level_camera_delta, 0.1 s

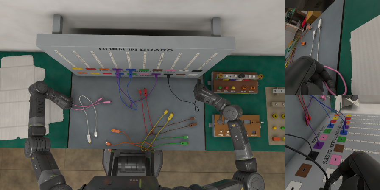R 303 1071 185, -3 62 78, -100 -5 0, 6, tips 15 31 124, 16 58 126, 7 45 62, -10 43 56, -22 42 51. L -430 1271 124, 27 94 21, -63 0 78, 0, tips 16 -42 107, 19 -51 108, 7 -45 63, -10 -43 56, -22 -42 51. Base. Camera 1275, 1 99 13, 100 -1 0

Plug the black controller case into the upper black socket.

R497512521506499501494t502516495i503484494m500500500r500500500l500500500 L500500500t503486491i504513491m500500500r500500500l501501501 B500500500
